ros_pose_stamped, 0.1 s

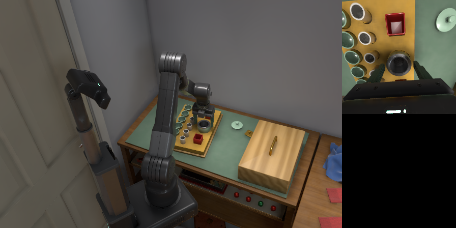R 473 299 94, 0 0 -100, 63 -77 0, 80. Base. Camera -276 -917 1445, 31 68 -66, 87 -49 -9
pose: {position: {x: 0.4734, y: 0.2988, z: 0.0940}, orientation: {x: 0.942, y: 0.337, z: -0.002, w: 0.001}}
gripper: {position: 0.0800}
base: {forward: 0.0000, left: 0.0000, turn_left: 0.000}

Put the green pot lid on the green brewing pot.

pose: {position: {x: 0.4859, y: 0.2959, z: 0.1152}, orientation: {x: 0.942, y: 0.337, z: -0.001, w: 0.000}}
base: {forward: 0.0000, left: -0.0002, turn_left: 0.000}
